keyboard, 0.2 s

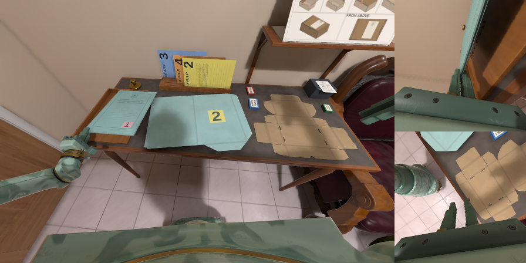R 484 279 252, -23 96 12, 45 0 89, 19. L -506 490 354, -14 10 98, 0 100 -10, 4. Base. Head -3 54. Camera 573, 0 81 58, 100 0 0

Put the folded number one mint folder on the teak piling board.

L> a31 f4 w4 k1 x4
